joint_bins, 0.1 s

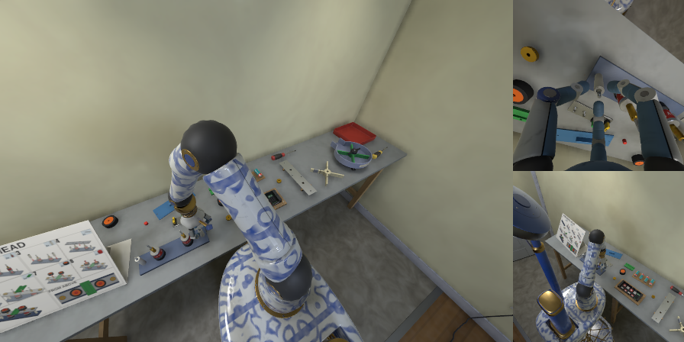R joints -18 32 10 120 -11 28 -53, 407 179 84, -1 1 -100, 1 100 1, 32, tips 0 -24 147, 21 12 147, -20 12 146. Torso joints 579. Base. Camera 10 113 802, 59 -32 -74, -48 -88 0

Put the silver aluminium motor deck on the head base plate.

133 122 130 129 130 133 123 79 128 123 128 132 130 128 124 130 128 128 128 128 128
